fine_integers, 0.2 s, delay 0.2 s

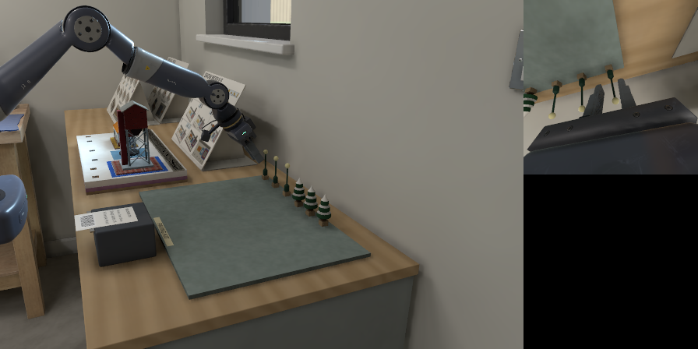R 784 -5 82, 56 0 -83, 0 100 0, 28. Base. Camera 303 -1121 452, 39 86 -33, 91 -40 1
78434,-497,8219,-11,25491,-64,2836,0,0,0

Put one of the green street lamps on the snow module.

79884,-471,5923,15,25451,22,2436,3,3,0
